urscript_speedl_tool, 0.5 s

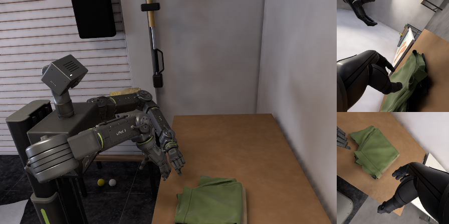R -100 586 746, -34 94 4, 93 34 -13, 75, tips 13 -5 104, 18 83 106, 4 83 105, -11 84 102, -23 84 88. L -10 769 949, 36 79 -50, 3 53 85, 18, tips 12 -18 104, 13 -61 105, 5 -37 62, -9 -34 55, -18 -33 50. Base. Camera 888, -3 43 90, 100 8 0

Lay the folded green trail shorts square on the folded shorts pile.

speedl(in_tool([0.000, 0.000, 0.000, 0.00, 0.00, 0.00]), a=5) # right
rq_move(18) # right
set_thumb([0.000, 0.000, 0.000]) # right
set_index([0.000, 0.000, 0.000]) # right
set_middle([0.000, 0.000, 0.000]) # right
set_ring([0.000, 0.000, 0.000]) # right
set_little([0.000, 0.000, 0.000]) # right
speedl(in_tool([-0.022, -0.006, -0.093, -0.48, -0.02, -0.31]), a=5) # left
rq_move(159) # left
set_thumb([0.000, 0.014, 0.000]) # left
set_index([0.000, -0.015, 0.000]) # left
set_middle([0.000, 0.000, 0.000]) # left
set_ring([0.000, 0.000, 0.000]) # left
set_little([0.000, 0.000, 0.000]) # left
set_base([0.000, 0.000, 0.000])
